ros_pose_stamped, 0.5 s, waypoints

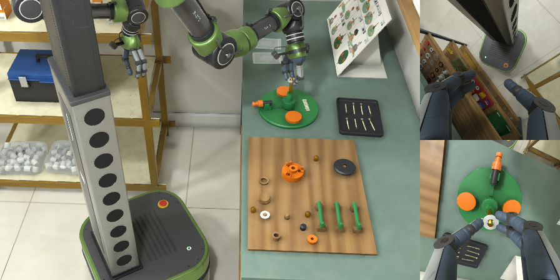R 575 -136 988, -1 2 -100, 10 99 2, 19, tips 0 -20 145, 12 17 146, -12 17 147. L 117 189 961, -9 -39 -92, -24 90 -36, 49, tips 0 34 146, 12 -32 146, -12 -33 147. Base. Camera -351 -1330 2118, 33 64 -69, 89 -46 -1
right_pose: {position: {x: 0.5749, y: -0.1355, z: 0.9883}, orientation: {x: -0.050, y: -0.999, z: -0.009, w: 0.004}}
right_gripper: {position: 0.0194}
right_thumb: {thumb_x: 0.0000, thumb_y: -0.0195, thumb_z: 0.1448}
right_index: {index_x: 0.0115, index_y: 0.0171, index_z: 0.1463}
right_middle: {middle_x: -0.0115, middle_y: 0.0169, middle_z: 0.1467}
left_pose: {position: {x: 0.1167, y: 0.1893, z: 0.9611}, orientation: {x: 0.111, y: -0.972, z: 0.193, w: 0.070}}
left_gripper: {position: 0.0492}
left_thumb: {thumb_x: 0.0000, thumb_y: 0.0337, thumb_z: 0.1456}
left_index: {index_x: 0.0115, index_y: -0.0324, index_z: 0.1462}
left_middle: {middle_x: -0.0115, middle_y: -0.0329, middle_z: 0.1467}
base: {forward: 0.0000, left: 0.0000, turn_left: 0.000}

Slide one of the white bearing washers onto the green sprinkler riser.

right_pose: {position: {x: 0.5750, y: -0.1359, z: 0.9746}, orientation: {x: -0.050, y: -0.999, z: -0.009, w: 0.003}}
right_gripper: {position: 0.0044}
right_thumb: {thumb_x: 0.0000, thumb_y: -0.0126, thumb_z: 0.1428}
right_index: {index_x: 0.0115, index_y: 0.0122, index_z: 0.1451}
right_middle: {middle_x: -0.0115, middle_y: 0.0100, middle_z: 0.1447}
left_pose: {position: {x: 0.1167, y: 0.1894, z: 0.9611}, orientation: {x: 0.111, y: -0.972, z: 0.193, w: 0.070}}
left_gripper: {position: 0.0498}
left_thumb: {thumb_x: 0.0000, thumb_y: 0.0340, thumb_z: 0.1456}
left_index: {index_x: 0.0115, index_y: -0.0327, index_z: 0.1462}
left_middle: {middle_x: -0.0115, middle_y: -0.0335, middle_z: 0.1467}
base: {forward: 0.0001, left: 0.0001, turn_left: 0.000}
